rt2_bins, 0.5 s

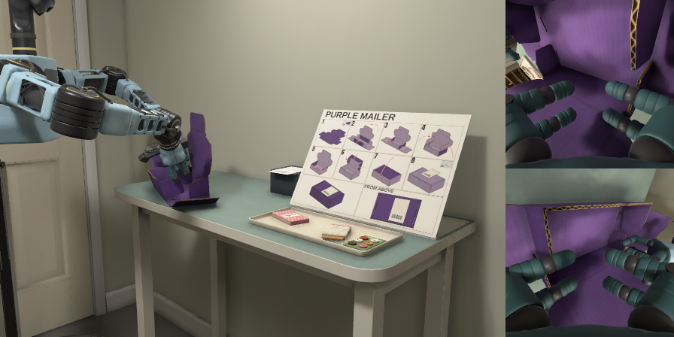R 448 -58 884, 15 69 -71, -31 71 63, 29, tips 19 -22 108, 19 23 109, -19 23 109, -19 -23 109. L 488 72 867, 32 -62 -72, 12 78 -62, 30, tips 19 23 110, 19 -23 109, -19 -23 109, -19 23 109. Base. Camera 345 -1423 1126, 24 95 -17, 97 -25 0

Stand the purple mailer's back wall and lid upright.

0 147 130 115 128 126 128 184 128 127 129 128 128 128 128 128 128 128 128 128 128 128 128 128 128 128 173 128 128 127 128 128 128 128 128 128 128 128 128 128 128 128
